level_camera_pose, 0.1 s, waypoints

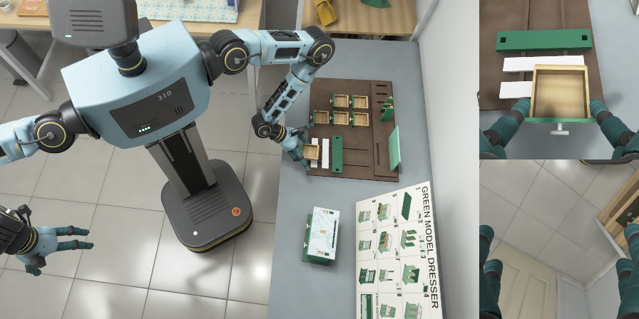R -494 823 147, 0 100 0, 89 0 46, 112, tips 19 -66 131, 19 66 131, -19 66 131, -19 -66 131. L 168 1173 572, 76 64 -12, -16 1 -99, 112, tips 19 92 115, 19 -92 115, -19 -34 132, -19 36 133. Base. Camera 1261, -7 91 42, 100 7 0
R377706287500600500589500546112t500500500i500500500m500500500r500500500 L542793393576564488484501401112t500500500i500500500m500500500r500500500 B500500500

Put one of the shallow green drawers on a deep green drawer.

R376706287500600500589500546112 L537793377576564491488500401111t500499501i500499499m500516497r500484498
